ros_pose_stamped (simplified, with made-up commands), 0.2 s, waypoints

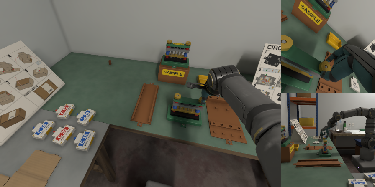R 468 13 931, -1 1 -100, 97 -25 -1, 12, tips 9 22 104, 14 57 106, 5 36 54. Base. Camera 20 178 1345, 71 17 -69, 23 -97 0
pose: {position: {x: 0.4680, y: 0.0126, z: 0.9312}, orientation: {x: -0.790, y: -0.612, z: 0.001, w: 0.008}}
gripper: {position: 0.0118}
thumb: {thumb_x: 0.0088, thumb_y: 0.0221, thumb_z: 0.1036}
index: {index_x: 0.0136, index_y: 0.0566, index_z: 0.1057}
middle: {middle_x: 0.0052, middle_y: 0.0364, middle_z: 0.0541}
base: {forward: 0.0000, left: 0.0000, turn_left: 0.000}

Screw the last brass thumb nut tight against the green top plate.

pose: {position: {x: 0.4678, y: 0.0109, z: 0.9330}, orientation: {x: -0.908, y: -0.418, z: -0.002, w: -0.001}}
gripper: {position: 0.0000}
thumb: {thumb_x: 0.0178, thumb_y: 0.0351, thumb_z: 0.1006}
index: {index_x: 0.0149, index_y: 0.0404, index_z: 0.1009}
middle: {middle_x: 0.0052, middle_y: 0.0369, middle_z: 0.0535}
base: {forward: -0.0002, left: 0.0000, turn_left: 0.000}
